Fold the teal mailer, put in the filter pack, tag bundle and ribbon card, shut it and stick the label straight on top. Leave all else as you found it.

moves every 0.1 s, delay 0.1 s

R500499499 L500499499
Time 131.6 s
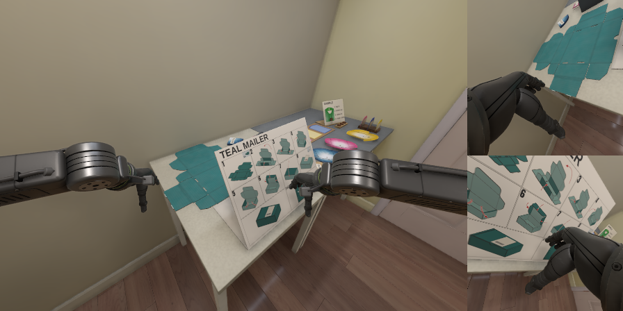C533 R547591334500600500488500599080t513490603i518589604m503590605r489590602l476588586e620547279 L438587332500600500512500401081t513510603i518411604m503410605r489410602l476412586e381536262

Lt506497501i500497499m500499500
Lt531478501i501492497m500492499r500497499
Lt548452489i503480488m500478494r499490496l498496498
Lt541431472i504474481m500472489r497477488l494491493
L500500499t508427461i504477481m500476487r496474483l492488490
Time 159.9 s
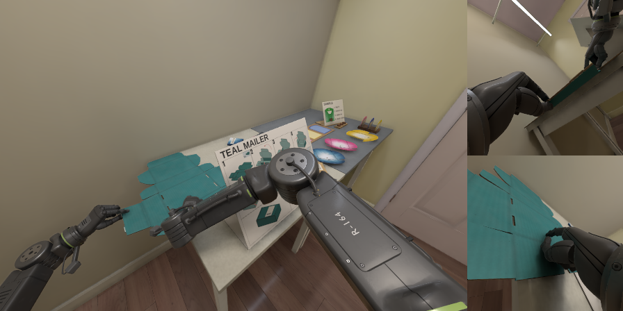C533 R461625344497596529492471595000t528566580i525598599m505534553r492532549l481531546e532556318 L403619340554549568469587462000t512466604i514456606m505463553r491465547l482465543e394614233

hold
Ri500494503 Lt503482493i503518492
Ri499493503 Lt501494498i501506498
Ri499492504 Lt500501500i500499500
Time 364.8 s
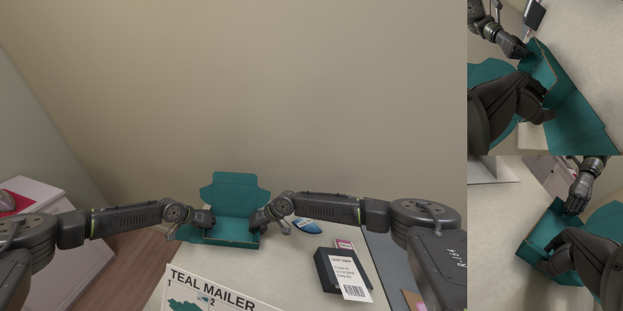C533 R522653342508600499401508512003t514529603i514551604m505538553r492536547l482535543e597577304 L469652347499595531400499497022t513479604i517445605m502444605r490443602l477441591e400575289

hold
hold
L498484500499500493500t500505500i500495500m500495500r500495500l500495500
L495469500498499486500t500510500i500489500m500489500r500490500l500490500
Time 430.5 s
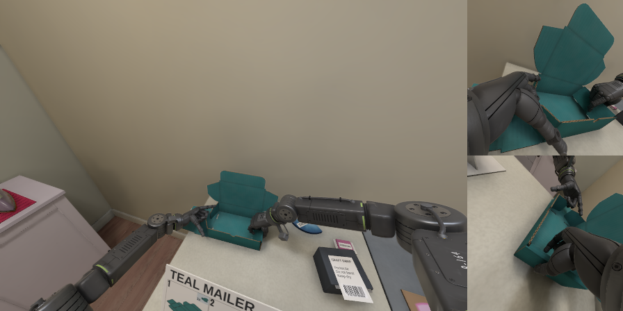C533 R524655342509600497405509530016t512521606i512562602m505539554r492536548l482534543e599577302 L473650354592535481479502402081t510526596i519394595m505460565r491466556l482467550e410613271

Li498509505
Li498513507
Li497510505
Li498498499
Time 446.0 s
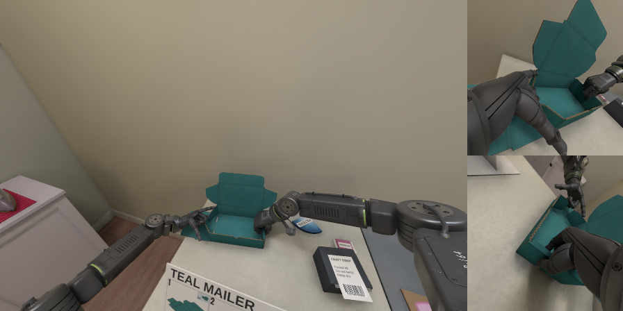C533 R528654344511599499402511516001t513530604i515545601m505543558r492537546l482535543e599576303 L472650349590534472473494404081t510526596i522384586m505461565r491466556l482467550e408612272

Li499501501
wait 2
R500511500498500496500 Lm500499500
R500514500498500492500
R500514500498500492500
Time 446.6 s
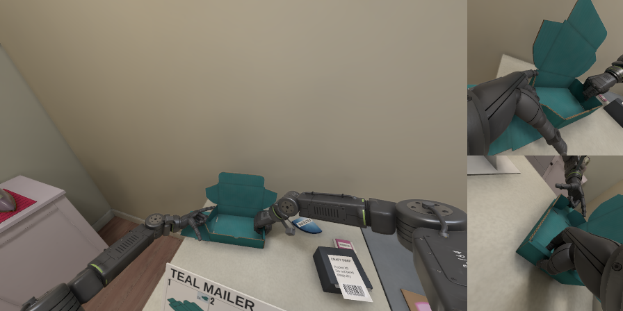C533 R528654344512599499402512516001t512530604i515545600m505543557r492537546l482535543e599576303 L472650349590534472473494404081t510526596i523384587m505461565r491466556l482467550e408612272

hold
Ri502488495m500499499
Lm500501500
hold
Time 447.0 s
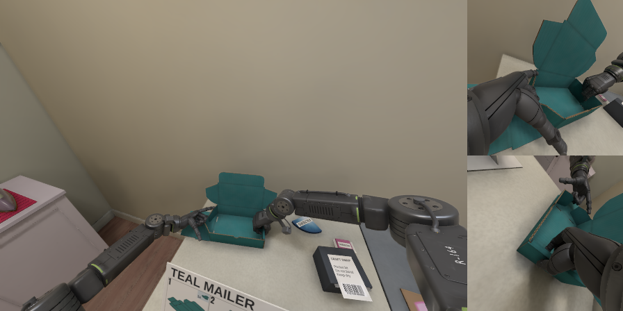C533 R528655345519598498403519516001t512530604i515545600m505541557r492537546l482535543e596576306 L472650349590534472473494404081t510526596i523384587m505460565r491466556l482467550e408612272

hold
Lm500500501
hold
hold
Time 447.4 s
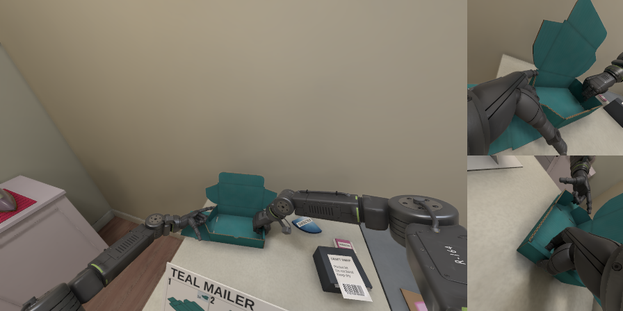C533 R528655345519598498403519516001t512530604i515545600m505541557r492537546l482535543e596576306 L472650350590534472473494404081t510526596i523384587m505461565r491466556l482467550e408612272

R501513499499500502500
R502514499499500504500t504529485i501493498m500499499
Rt503525489i500498500
Rt503522491i500501502
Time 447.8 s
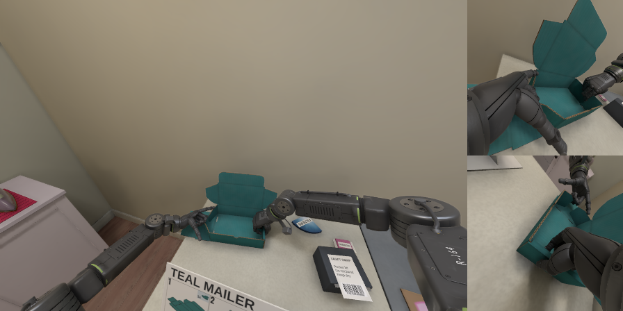C533 R528655345517599499403517516001t512529604i515545600m505541556r492537546l482535543e597576305 L472650350590534472473494404081t510526596i523384587m505460565r491466556l482467550e408612272

Rt502520492i499503502 Li499501500
Rt502519494i499504502m500499499
R503513499t502518494i499504501
Rt502517495m500499499
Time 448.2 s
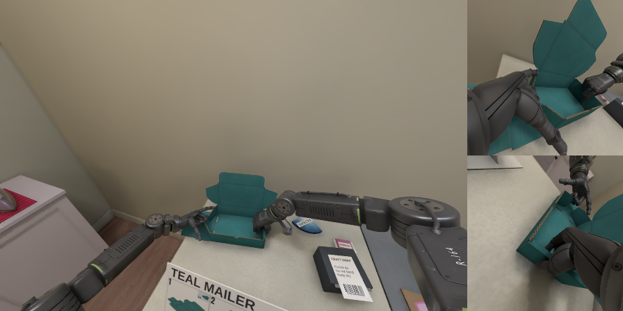C533 R528656345517599499403517515004t512528605i514548602m505541556r492536545l482535543e597576305 L473650349590534472473494404081t510526596i523385586m505461565r491466556l482467550e408612272

Ri500503501m500499499
Rt502516495
Rm500499499
Rt501516495
Ri499501500 Li499501500
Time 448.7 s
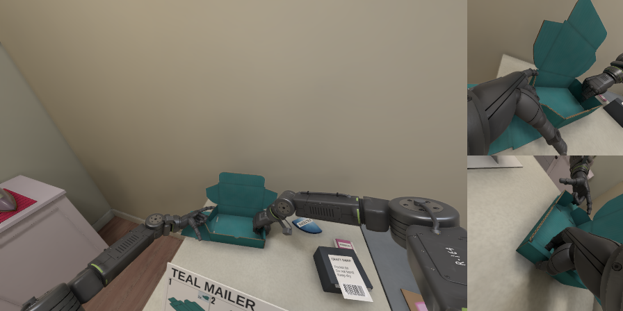C533 R528656345517599500403517515007t513527605i514553604m505540555r492536544l482535543e597576305 L473650349590534472473494404081t510526596i523385586m505461565r491466556l482467550e408612272

hold
Ri500501500
Rm500499499 Li499500500
Li499500499
hold
Rt501516495
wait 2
Li499501500
Lm500501500
Li499500499
hold
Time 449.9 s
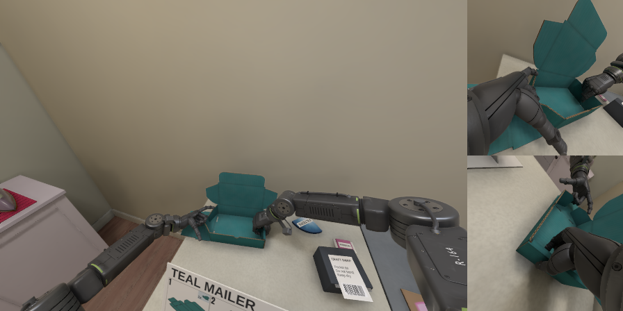C533 R528656345517599500403517515007t513527605i514553604m505540555r492536544l482535543e597576305 L473650349590534472473494404081t510526596i523386585m505461565r491466556l482467550e408612272

hold
Li500501500
hold
Li499501500m500499501
hold
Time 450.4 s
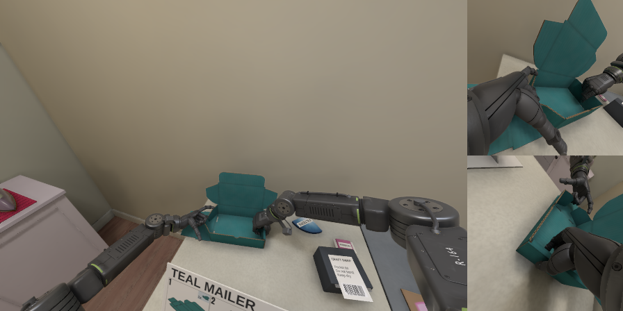C533 R528656345517599500403517515007t513527605i514553604m505540555r492536544l482535543e597576305 L473650349590534472473494404081t510526596i523386584m505461564r491466556l482467550e408612272

Li499501499
hold
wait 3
R504507498499501506500t502519493i500497499m500498499
R505503498499501511500t503530487i501486495m500498500r499500504l500499501
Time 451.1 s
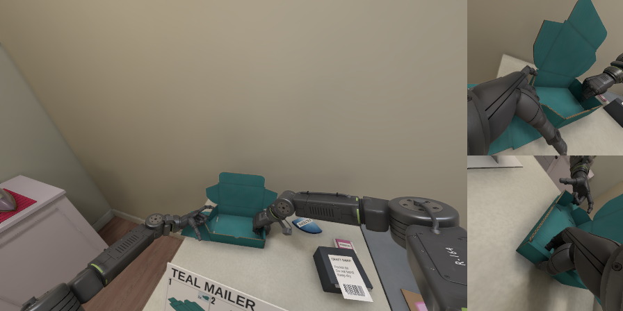C533 R528656345517599500403517515007t513527605i514553604m505540555r492536544l482535543e597576305 L473650349590534472473494404081t510526596i522387583m505461565r491466556l482467550e408612272

R505500498500501514500t505537480i503479490 Li499501500
R505497498500501515500t505538479r499500503
R505498498i502490495m500499499l501500499 Li499501499
R503499498500501508500i502492496r500500501
